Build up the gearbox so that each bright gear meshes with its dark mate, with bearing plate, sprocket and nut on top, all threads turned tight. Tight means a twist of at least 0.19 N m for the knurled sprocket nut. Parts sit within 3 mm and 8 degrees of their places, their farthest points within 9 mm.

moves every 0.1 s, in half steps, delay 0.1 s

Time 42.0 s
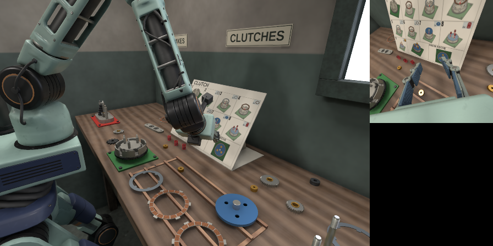C521 R522574402530557576593500463062e466457374

R574520421499532498500
R571520420500530497500
R570520419500530497500
R572520418500528500500
R568520420500526500500
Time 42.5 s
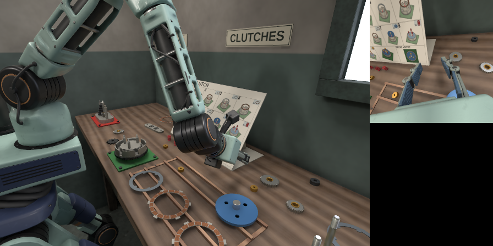C521 R541579380550557566580500440062e472465366

R567520418499526498500
R566520417499528498500
R564520418499526498500e522536479
R562522422502524499500e522540482
R558522432502522499500
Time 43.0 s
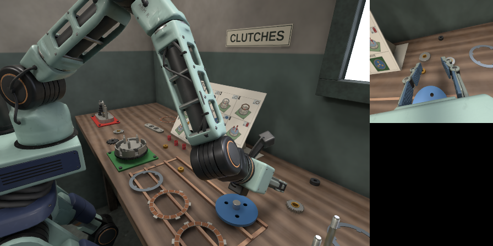C521 R559585357564556553564500423062e478475359

R546524460499516498500
R536526485499510498500
R523524501
R512516504
R505504504
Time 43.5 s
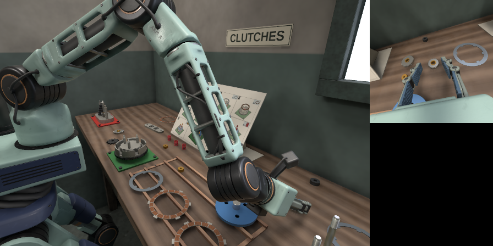C521 R568591352568556548557500418062e482482357

hold
hold
hold
hold
R509510506498504501500
R518518512498508501500
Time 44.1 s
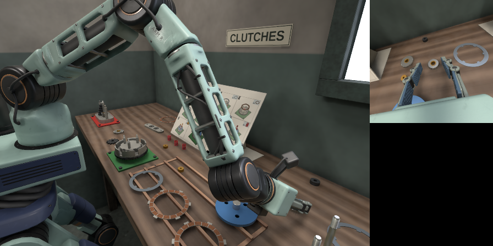C521 R568591352568556547557500418062e482482357

R524526517500508500500
R522526514500508500500
R514522510500506500500
R506516505
R503508500
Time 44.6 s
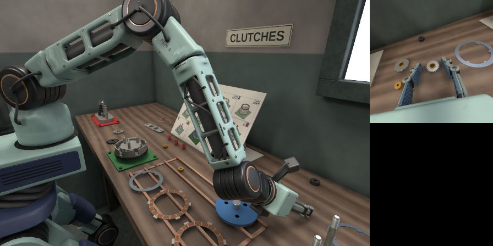C521 R573597356571556543552500414062e484486359

R500504500
hold
hold
R500500500500500500473
hold
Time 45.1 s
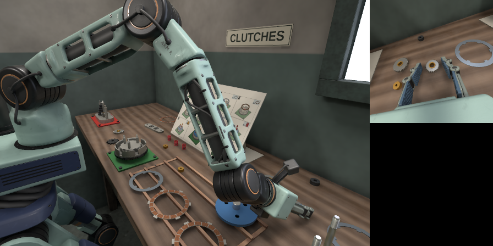C521 R573598356571556543552500414059e485487359

hold
hold
hold
hold
hold
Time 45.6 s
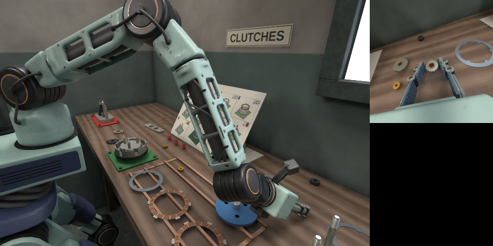C521 R573598356571556543552500414044e485487359

hold
R500484500
R497466502
R484444516500496500500
R468430530500490500500
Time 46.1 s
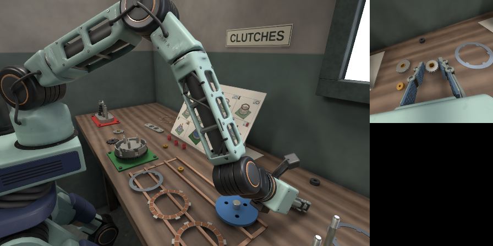C521 R572593356571556543552500414043e484485360

R454424545500486500500
R442426553500484500500
R437426559500482500500
R437426559501482502500e450434530
R438426558501482502500
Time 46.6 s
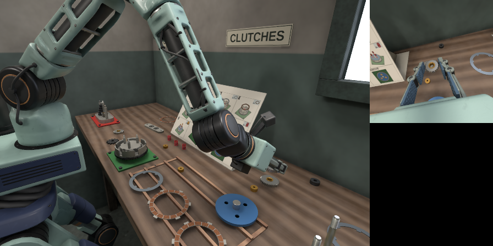C521 R558573370565556551562499422043e473465366

R438428561500482500500
R437430559502482499500
R435432561503482500500
R433434565501480502500
R430438567500480500500
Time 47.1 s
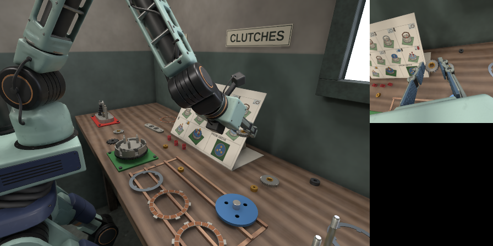C521 R539553388555556562575500434043e452446374

R426444569500478500500
R425450570501478502500
R424454573501478502500
R423458574500478500500
R422466573500478500500
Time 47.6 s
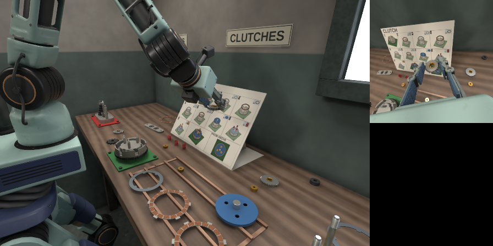C521 R521540405544557570585499447043e435438377

R420472574503478500500
R419476577503478500500
R420480574501478502500
R417484576500478500500
R418486575500478500500
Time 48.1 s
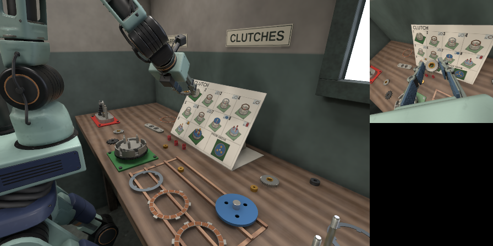C521 R499533426529557577594500465043e417433378

R418486578501478502500
R418486575501478502500
R417486576500476500500
R418486575500478500500
R420486574501478502500
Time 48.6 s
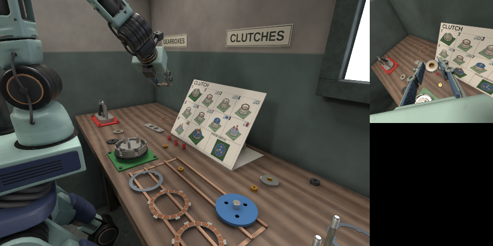C521 R474530449511557581599500487043e402432377

R418486575503478500500e482500486
R418488575502478499500
R417492573501478502500
R419500572501478502500
R417506576502478499500
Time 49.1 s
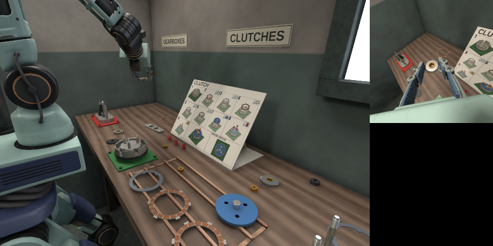C521 R454527468495557582600500505043e399432375

R418512575502478499500
R420518574501478502500
R423526571501480502500
R422534573500480500500
R424540569500480500500
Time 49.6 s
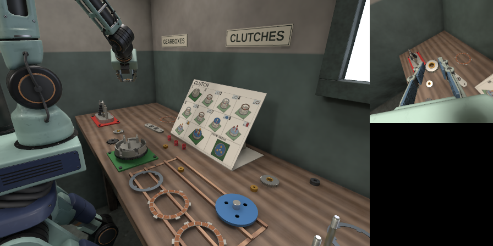C521 R432533488479557580597500525043e406432382

R425546568501480502500
R431552566503482500500
R429558565502482499500
R432558563500482500500
R430558564500482500500
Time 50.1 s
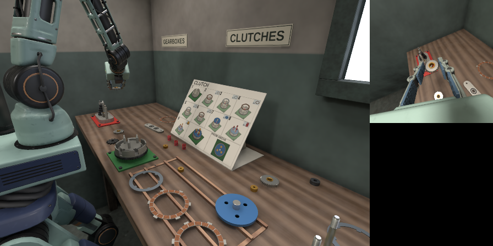C521 R411546507465556575590500543043e419436401

R433558565500482500500
R431558566500484500500
R430550567501488502500
R431542566502492499500
R443528555502496499500
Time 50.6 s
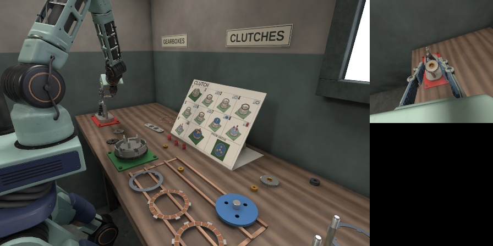C521 R392561525454556568583501556043e427449425

R457516543
R474508528
R489504515
R496500505
R501500502
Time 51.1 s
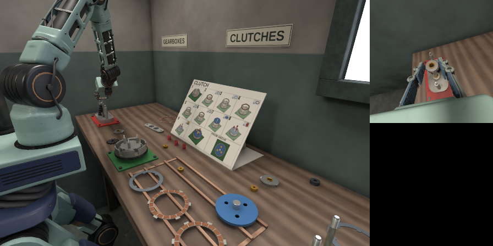C521 R383565533453556568583500556043e424455434

hold
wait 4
R500502500
R499506498500498500500
R499510498
R499512498
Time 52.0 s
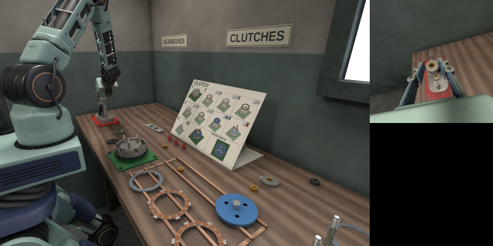C521 R383566533453556568582500557043e425456435

R497510500
R499510498
R500510500
R500510500
R500510500
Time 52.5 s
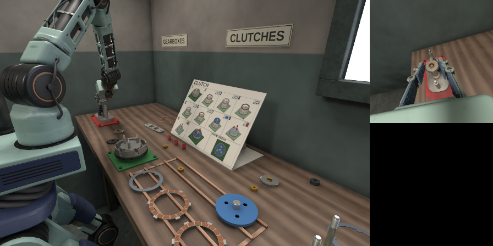C521 R383569533453556568582500557043e425457437

R500510500
R500510500
R500512500
R502510499
R502512499
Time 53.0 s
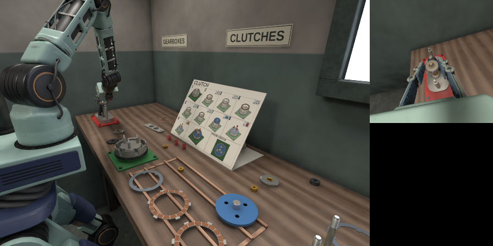C521 R383572533453556568582500557044e425459439

R502512499
R500510500
R500508500
R502510499
R502510499
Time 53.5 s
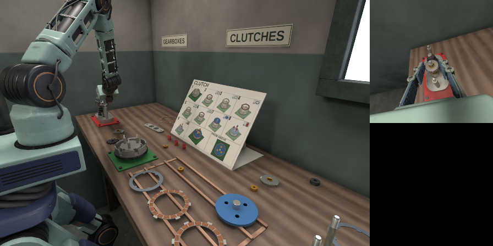C521 R383575533453556568582500557043e425461441

R500512500
R500512500
R502510499
R502508499
R500510500
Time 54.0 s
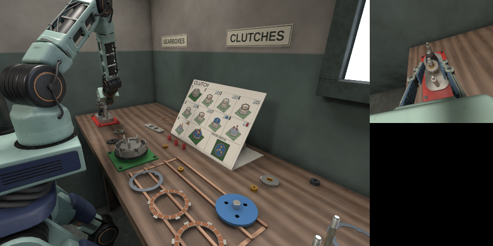C521 R383578533453556568582500557043e425463443

R500510500
R502510499
R502510499
R502512499
R500510500
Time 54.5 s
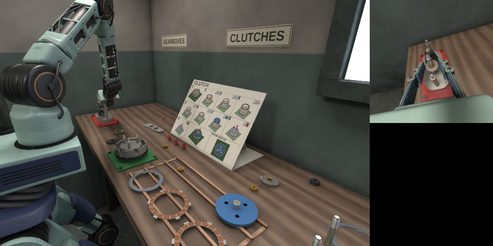C521 R383581533452556568582500557043e425465445

R500510500
R502510499
R502510499
R502510499
R500510500
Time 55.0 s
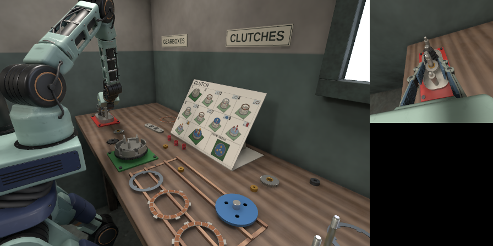C521 R383584533453556568582500557043e425467446

R502510499
R500500500500500500500
hold
hold
hold
hold
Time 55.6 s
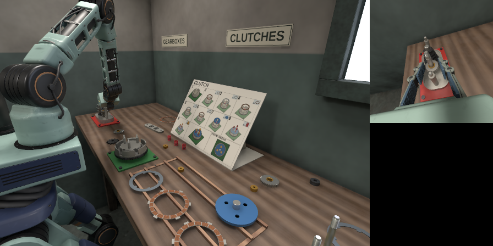C521 R383584533453556568582500557043e425467446

hold
R500500500499500498513
hold
R500500500
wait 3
R507492490
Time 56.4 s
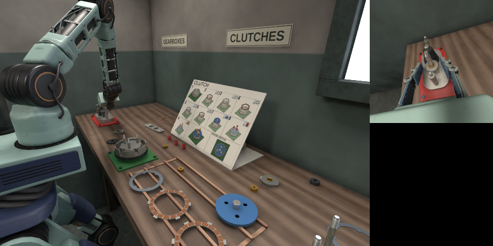C521 R383584533453556568582500557057e425467446

R517482476
R532466455501500502500
R543458440500500503512
R551462430
R553476426500496500500
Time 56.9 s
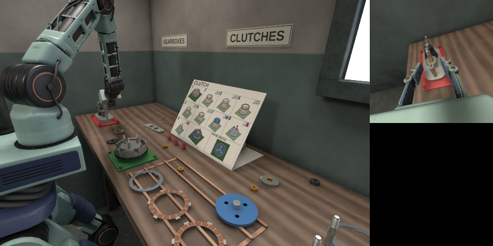C521 R389577524453556568582500557058e428460438

R557500425499494498500
R562522422496492498500
R563532419496492498500
R561532420496492498500
R564532421496492498500
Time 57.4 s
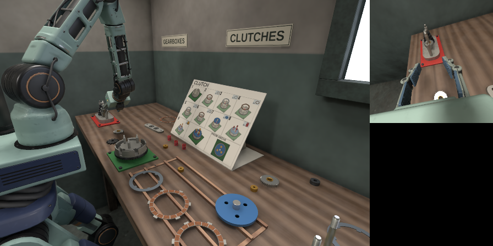C521 R405578503451557565580500561069e436455429

R562534422496490498500
R555530432496492498500
R542528446496494498500
R522530469497496500500
R507532490
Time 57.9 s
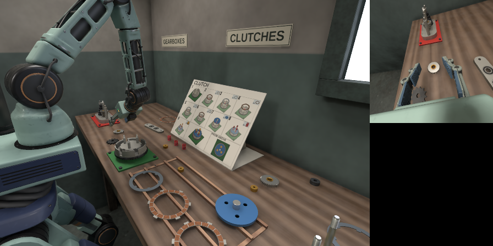C521 R421587483447560560575500566069e449460425

R497526502
R495514506
R495506503499498498500
hold
hold
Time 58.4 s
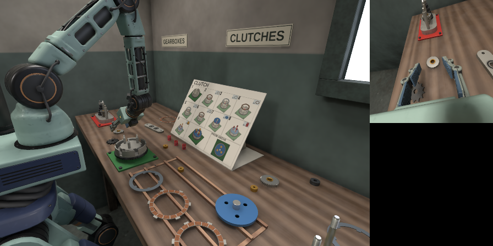C521 R420592483447561559574501567069e450463427

hold
hold
R493506510500496500500
R485514520500492500500
R481522525500488500500
R484526526502488499500
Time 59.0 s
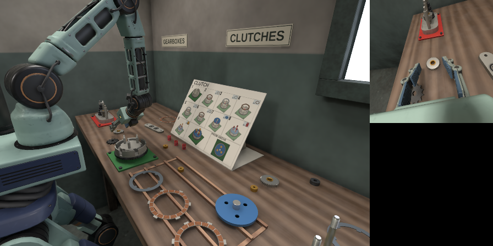C521 R418593485445561557572501569069e450464429

R488522518502492499500
R493514507
R498508501
hold
R502502499
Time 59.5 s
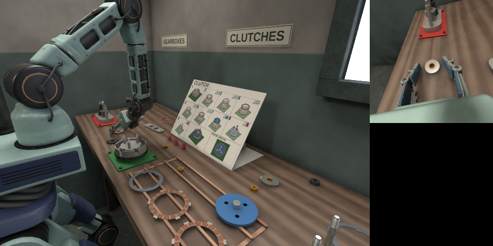C521 R416598489442561554568500574069e451470434

R502500499500500500473
R500500500
hold
hold
hold
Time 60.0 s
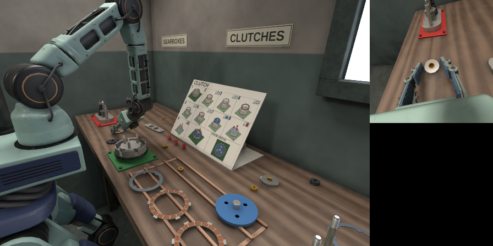C521 R416598489442561554568500573051e451470434

hold
hold
hold
R500486500
R498468501
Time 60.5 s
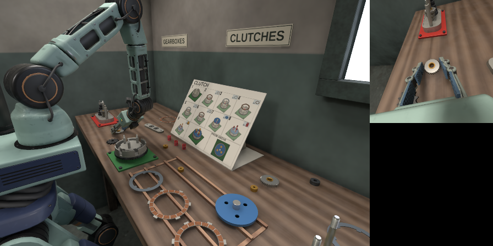C521 R416598489442561554568500573051e451469434

R491442511500502500500
R481424525500504500500e449438473
R472414537500506500500e436434469
R467412543500508500500
R465414547501510502500
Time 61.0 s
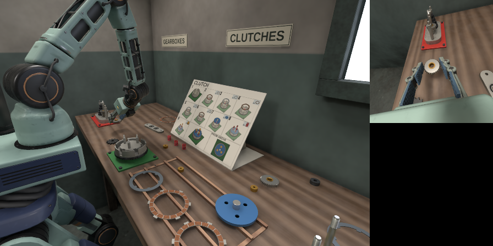C521 R411580495444561556570500571051e437453425

R463416551501510502500
R456432558501512502500
R448448569501514502500
R444472576500514500500
R440490582500514500500
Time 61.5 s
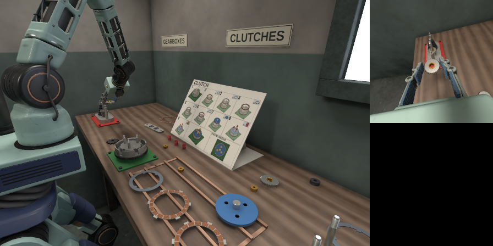C521 R401562509450561561577500563051e426446420

R439506580501512502500
R443512572503508500500
R454512560
R467512543
R481508525
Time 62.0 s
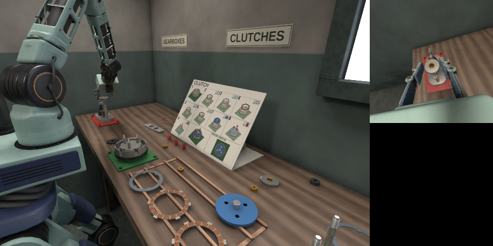C521 R384563531455561565582500557051e420452432

R490504514500500500500
hold
hold
R500500500
hold
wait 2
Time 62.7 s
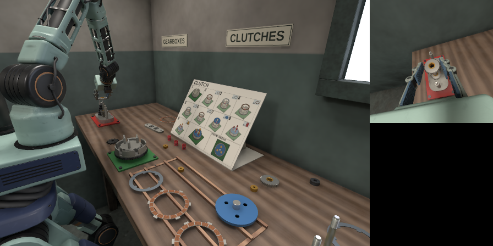C521 R382564534455561565582500557051e420453433

hold
R500502500
R500506500
R500510500
R500510500
R499510498
R499510498
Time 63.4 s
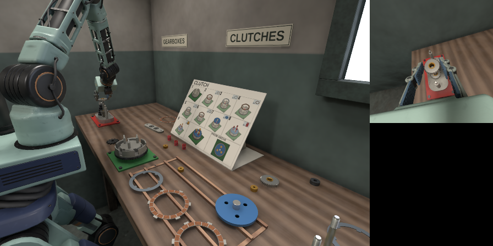C521 R382566534455561565582500557051e420454435

R500510500
R500510500
R500510500
R502510499
R502510499
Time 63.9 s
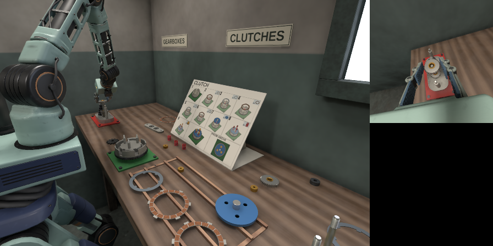C521 R382569534455561565582500557051e420456437

R500512500
R500512500
R500510500
R500510500
R500510500
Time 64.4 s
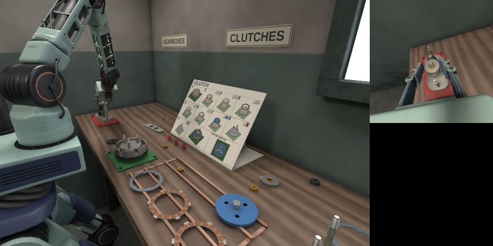C521 R382572534455561565582500557051e420458439

R500510500
R500510500
R500508500
R500510500
R500510500
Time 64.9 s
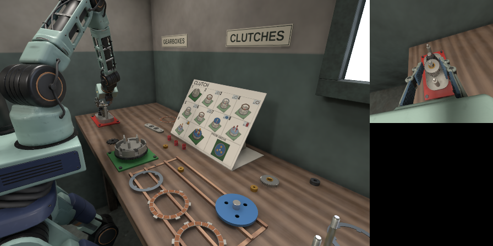C521 R382575534455561565582500557051e420459440

R500510500
R500510500
R500510500
R500510500
R500510500
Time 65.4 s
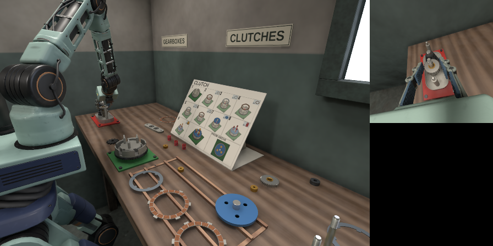C521 R382578534455561565582500557051e420461442

R500510500
R500510500
R500510500
R500512500
R500514500
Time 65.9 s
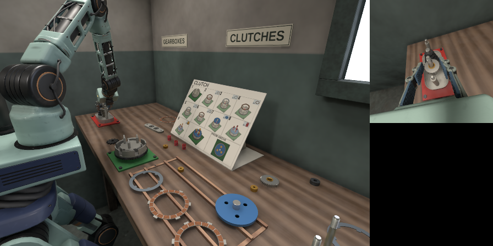C521 R382580534455560566582500557051e420463444

R500500500
hold
hold
hold
hold
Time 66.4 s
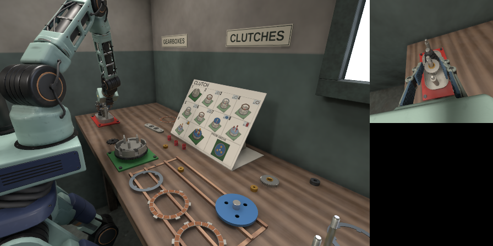C521 R382580534455561565582500557051e420462443

hold
R500502500500500500513
hold
hold
hold
hold
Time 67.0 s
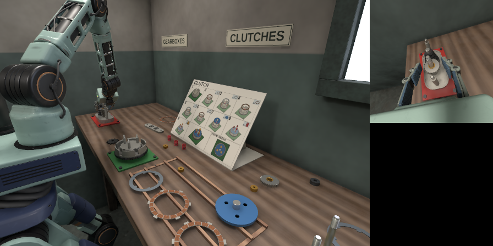C521 R382580534455561565582500557064e420462444

hold
R509490489
R519480475
R533464452
R545454436500500500512
R558450427500504500500
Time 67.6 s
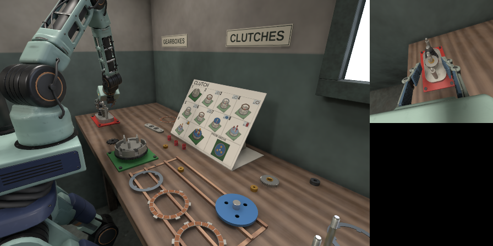C521 R388575526455561566583500556064e421458438

R566458427500506500500
R576468427500510500500
R583476427500512500500
R584480428500514500500
R585482430500514500500
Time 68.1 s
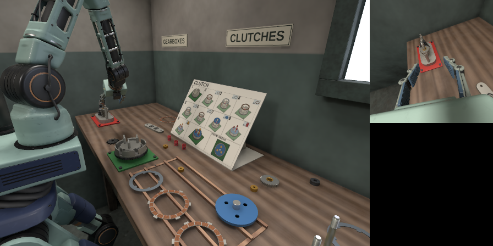C521 R407565506461560570587499549076e425445420

R584482431501514502500
R588484430501516502500
R588488428500516500500
R587490429500514500500
R587494429500514500500
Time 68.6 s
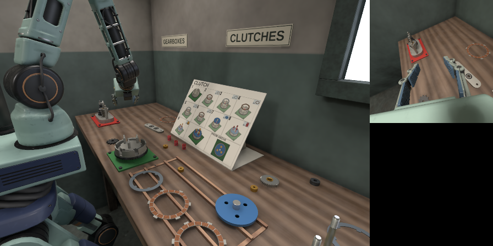C521 R430561486471559575593500536076e427440406

R588496430500516500500
R588500428500516500500
R587504429500514500500
R588508428500516500500
R586508432500516500500
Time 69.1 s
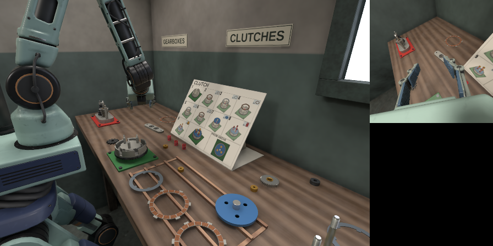C521 R454560466482559579597500522076e432439398

R585510430500514500500
R587510429500514500500
R588510428500516500500
R587510429500516500500
R585510430500516500500e540520491
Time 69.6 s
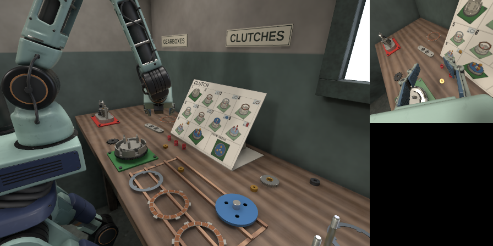C521 R477562447494558581600500508076e442442393

R588510430500516500500
R585510430500516500500
R585510430500516500500
R585510430500516500500
R585512430499516498500
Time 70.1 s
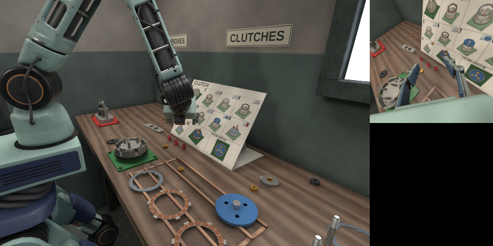C521 R500565427505558581600501494076e454449389

R585516430500516497500
R584518431502516499500
R585522430500516500500
R585524430500516500500
R584526431500516497500e546548475
